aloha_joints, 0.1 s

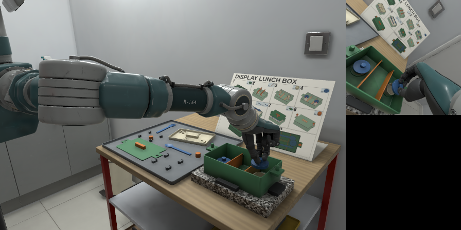R joints 58 106 -71 88 101 -32 -15, 416 -650 118, 12 -16 -98, 98 -13 14, 8, tips 14 33 124, 23 58 125, 6 54 126, -10 42 58, -22 41 52. Torso joints 666. Base. Camera -190 -855 434, 73 61 -30, 63 -78 -4
[1.011, 1.859, -1.247, 1.527, 1.770, -0.566, -0.259, 0.08, 0.014, 0.033, 0.124, 0.023, 0.058, 0.125, 0.006, 0.054, 0.126, -0.010, 0.042, 0.058, -0.022, 0.041, 0.052, 0.666, 0.000, 0.000, 0.000]

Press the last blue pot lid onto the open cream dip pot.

[1.007, 1.854, -1.275, 1.520, 1.783, -0.536, -0.274, 0.00, 0.013, 0.038, 0.122, 0.023, 0.058, 0.125, 0.006, 0.049, 0.123, -0.010, 0.042, 0.058, -0.021, 0.041, 0.052, 0.666, 0.000, 0.000, 0.000]
